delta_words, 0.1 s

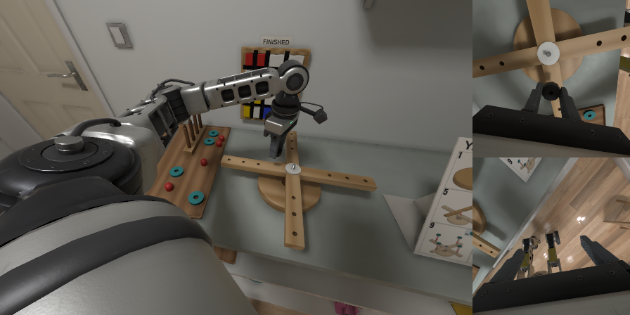R 361 204 -8, 0 100 0, 65 0 -76, 110. L 122 319 394, 0 100 0, -61 0 -79, 33. Base. Head 49 41. Camera 473, 0 66 75, 100 0 0

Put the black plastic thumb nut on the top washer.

R right 0 L right 32 down 3 near 11 ccw 2 close 33 B500500500
